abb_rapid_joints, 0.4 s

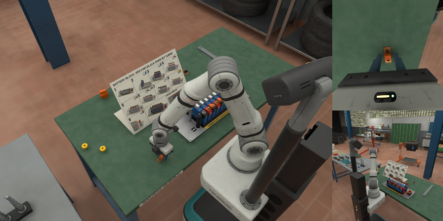R joints -43 22 129 1 29 131, 346 271 22, -1 0 -100, -100 -3 1, 36. Torso joints 462. Base. Camera -140 691 1117, 47 -44 -76, -69 -72 -1
MoveAbsJ [-43.2,21.6,129.4,0.7,29.4,130.9], vmax, fine, tool0;
g_MoveTo 36.1;
Set_torso [462.4];
Set_base [0.0,0.0,0.0];

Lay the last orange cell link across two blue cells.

MoveAbsJ [-43.3,22.5,129.6,0.7,28.1,130.9], vmax, fine, tool0;
